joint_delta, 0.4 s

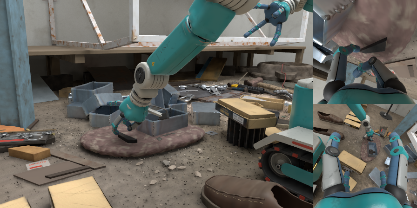R joints 38 34 -28 109 81 -56 63, 448 -44 379, 4 89 -46, 87 -26 -42, 126, tips 0 -73 123, 72 0 123, 0 72 123, -72 0 123. L joints 42 19 -1 37 15 -19 10, 571 405 63, 55 9 -83, -82 -14 -56, 61, tips 0 -23 85, 23 0 123, 0 -98 106, -23 0 123. Torso joints 13. Camera -106 763 339, 79 -56 -25, -57 -82 2

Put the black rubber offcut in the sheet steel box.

L553527383371722586364501t500500500i501500501m500500500r499500501
